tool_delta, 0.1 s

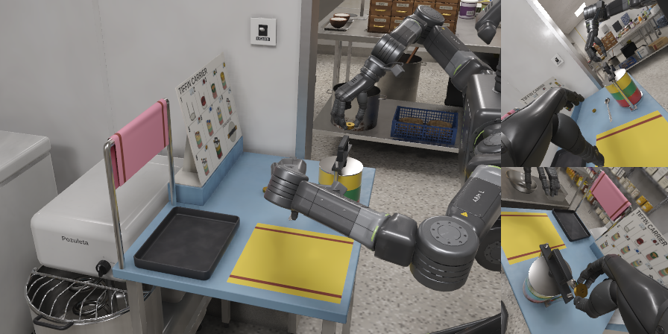R 277 573 1403, 1 100 -1, -97 1 -23, 21, tips 15 27 125, 24 62 126, 6 62 125, -10 43 59, -22 41 53. L 105 613 1081, 6 86 50, -10 50 -86, 96, tips 15 12 123, 21 -106 124, 4 -106 125, -13 -107 122, -28 -104 102. Base. Camera 1642, 0 45 89, 100 0 0

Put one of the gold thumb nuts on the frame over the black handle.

R500501506498501500485t501507498i499496499m500497499r500500500l501500499 L500500500 B500500500
